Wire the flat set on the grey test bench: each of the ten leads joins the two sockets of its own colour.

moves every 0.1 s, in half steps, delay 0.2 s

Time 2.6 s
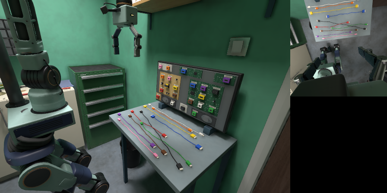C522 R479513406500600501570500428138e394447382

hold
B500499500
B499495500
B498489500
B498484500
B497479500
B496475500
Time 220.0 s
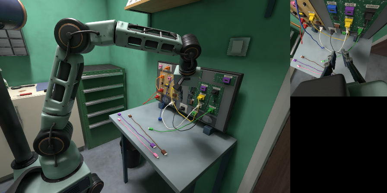C522 R548563402517585551594501467024e450497360

R470528510502464501500
R473528509502464501500
R475530510502462501500
R474532512502462501500
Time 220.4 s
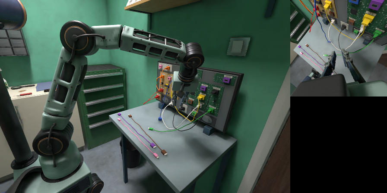C522 R542569404502584554600501495024e454499360

R474532512502462501500
R477532510502462501500e531516514
R477534510502462501500
R478534513502464501500
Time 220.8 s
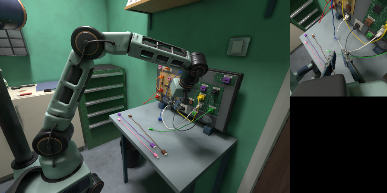C522 R537576406486583553597501524024e461502361

R479534511502464501500
R476534512500462500500
R476536512500464500500
R475536514502464501500
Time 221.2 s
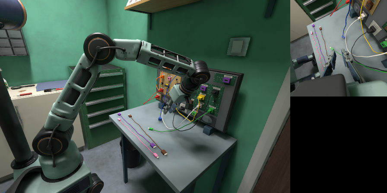C522 R532583409471583548587502550024e467506364

R475536514502462501500
R475538516502462501500
R473540515502464501500
R472540517500464500500
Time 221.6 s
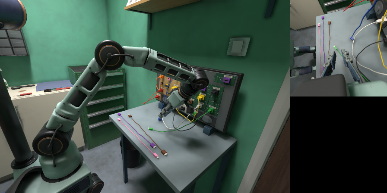C522 R526591412458582539569501572024e473511367

R470542517501464498500
R468542518502464501500
R468540516502468501500
R473538515500478500500
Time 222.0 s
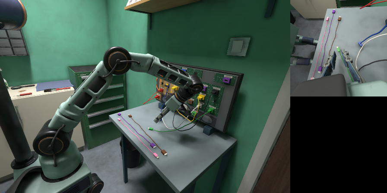C522 R519602417448582525544500590024e477515371

R479530511500488500500
R489516507
hold
R500500500
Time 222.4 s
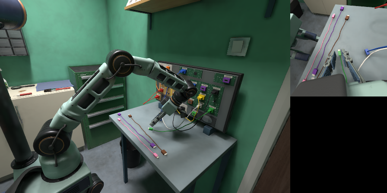C522 R515607419446582521536500593024e478517374

hold
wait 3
R497512501
R496524500499502497500
R496532500499504497500
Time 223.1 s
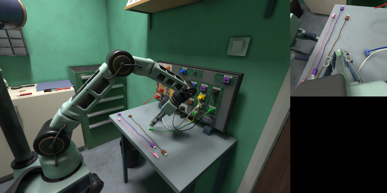C522 R515607419446582521537500593024e478517374

R498532499
R500528500
R500516500
hold
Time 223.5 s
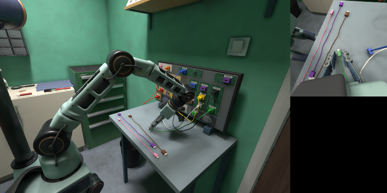C522 R514614419447582521538500592024e479518375

hold
R500500500500500500476
hold
hold
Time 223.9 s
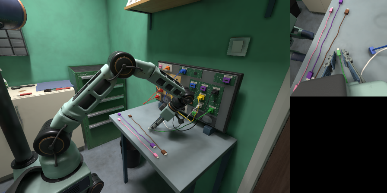C522 R514615419448582522538500592022e479518375

hold
hold
hold
hold
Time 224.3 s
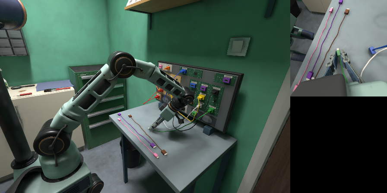C522 R514615419448582522538500592012e479518375

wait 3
R506482500500508500500
R513464499500518500500e485484494
R520458497501526498500
R522462498500532500500
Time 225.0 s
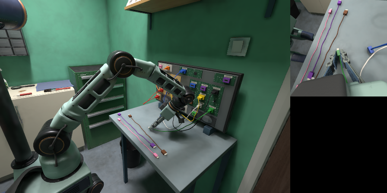C522 R516610419450583526547500589012e477516374

R523464496500536500500
R522466498500538500500
R524468498500538500500
R524470498500538500500
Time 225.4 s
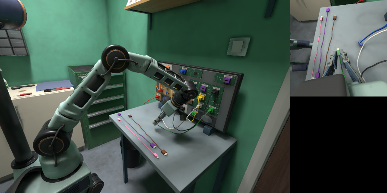C522 R521603418458583537566500575012e473511370

R523472496500536500500
R522472498500536500500
R524474498500538500500
R522476498500538500500
